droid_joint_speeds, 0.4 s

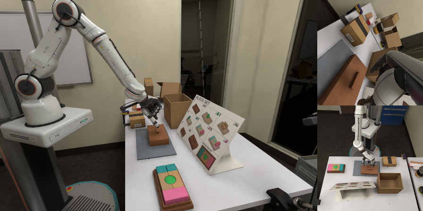R joints -25 31 120 -79 -41 13, 514 353 873, 44 18 -88, -38 92 -1, 61, tips 21 10 177, 21 123 178, 9 62 106, -14 57 94, -31 55 85. Torso joints 578. Camera 836 -483 1295, -32 89 -34, 94 33 -4

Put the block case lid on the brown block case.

[-0.04, 0.21, -0.12, -0.02, -0.07, -0.09, 0.55, 0.000, 0.000, 0.000, 0.000, 0.000, 0.000, 0.000, 0.000, 0.000, 0.000, 0.000, 0.000, 0.000, 0.000, 0.000, 0.000]
